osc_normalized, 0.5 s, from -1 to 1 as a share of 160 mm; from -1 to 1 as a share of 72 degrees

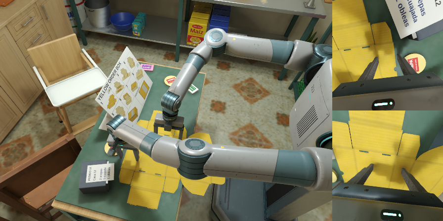R 632 60 33, -1 20 -98, -100 -5 0, 105. L 788 183 34, -6 -1 -100, 100 5 -6, 69. Base. Camera 524 606 1004, 13 -60 -79, -97 -24 2

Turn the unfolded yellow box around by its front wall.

[-0.005, -0.005, -0.108, 0.000, 0.000, 0.000, -0.64, -0.076, -0.005, -0.019, 0.000, 0.000, 0.000, -0.08, 0.000, 0.000, 0.000]
